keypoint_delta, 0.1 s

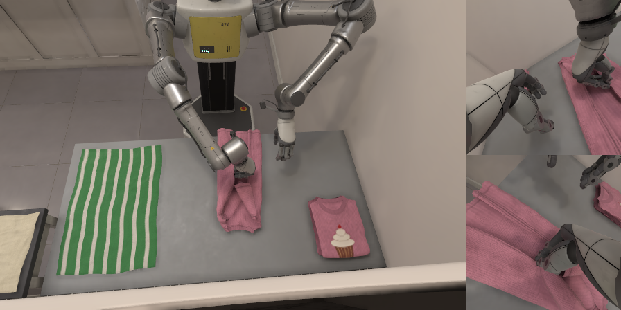R 45 1010 431, -42 91 5, 91 42 -5, 0, tips 18 47 133, 26 55 136, 5 53 136, -11 51 131. L 209 919 487, -6 99 -8, -17 7 98, 59, tips 12 -13 134, 24 -89 135, 6 -89 135, -11 -89 131. Base. Camera 1844, 3 89 45, 100 -3 0

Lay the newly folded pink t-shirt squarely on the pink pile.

R500500500t504532484i494479490m500489494r500500500 L500500500499501504500500495t500501500i500500500m500500500r500500500 B500500500
